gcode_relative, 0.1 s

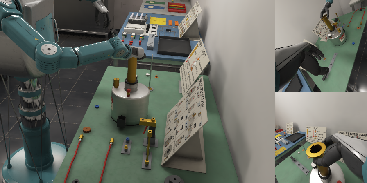R 566 -32 352, -21 77 -60, 97 26 -1, 37, tips 16 20 124, 24 73 125, 6 72 125. L 332 335 389, 0 0 -100, -86 51 0, 40, tips 15 -19 125, 24 -74 125, 6 -74 125. Base. Camera 678 -1330 868, -5 88 -48, 99 10 6

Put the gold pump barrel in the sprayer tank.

T1 G91 G1 X-0.7 Y-0.1 Z-1.7 A0.0 B0.0 C0.0 S22.9
T2 G91 G1 X0.0 Y0.0 Z0.0 A0.0 B0.0 C0.0 S39.6
